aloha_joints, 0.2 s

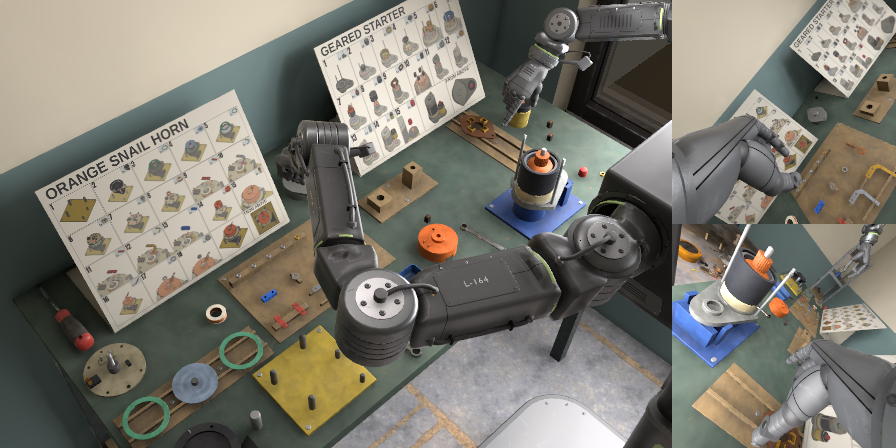R joints 85 57 -103 82 127 -58 -83, 523 -262 117, 7 0 -100, -1 100 0, 61, tips 13 -11 103, 13 89 104, 5 37 63, -8 33 55, -18 33 50. L joints 101 74 -95 107 82 -60 21, 532 323 272, 0 0 -100, -97 26 0, 14, tips 13 -21 104, 13 -58 106, 5 -37 62, -8 -34 55, -18 -33 49. Torso joints 765. Base. Camera -178 865 1164, 51 -43 -74, -66 -75 -1
[1.771, 1.285, -1.665, 1.872, 1.427, -1.039, 0.375, 0.17, 0.013, -0.021, 0.104, 0.013, -0.058, 0.106, 0.005, -0.037, 0.062, -0.008, -0.034, 0.055, -0.018, -0.033, 0.049, 1.480, 0.997, -1.792, 1.433, 2.224, -1.019, -1.450, 0.75, 0.013, -0.011, 0.103, 0.013, 0.089, 0.104, 0.005, 0.037, 0.063, -0.008, 0.033, 0.055, -0.018, 0.033, 0.050, 0.765, 0.000, 0.000, 0.000]

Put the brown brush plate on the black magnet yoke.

[1.765, 1.271, -1.668, 1.850, 1.430, -1.034, 0.368, 0.18, 0.013, -0.021, 0.105, 0.013, -0.058, 0.106, 0.005, -0.037, 0.062, -0.008, -0.034, 0.055, -0.018, -0.033, 0.049, 1.474, 0.980, -1.790, 1.406, 2.231, -1.026, -1.459, 0.75, 0.013, -0.010, 0.103, 0.013, 0.089, 0.104, 0.005, 0.036, 0.063, -0.008, 0.034, 0.055, -0.018, 0.033, 0.050, 0.765, 0.019, 0.001, 0.000]
